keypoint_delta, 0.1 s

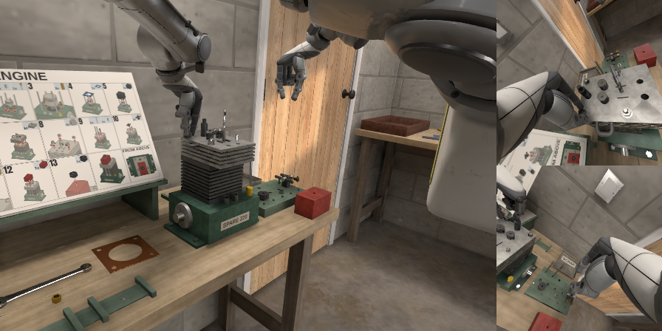R 117 70 930, 0 100 0, -73 0 69, 11, tips 15 31 134, 16 70 135, 7 47 80, -11 44 71. L -138 166 810, 0 100 0, -25 0 -97, 4, tips 16 -35 134, 17 -63 136, 7 -47 80, -11 -43 71. Base. Camera 422, 2 29 96, 100 -6 0

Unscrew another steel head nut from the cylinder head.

R500500500503500497497500503t500501500i500499500m500500500r500500499 L499501499505500504495500497t501489497i501509496m500500496r500500497 B500500500
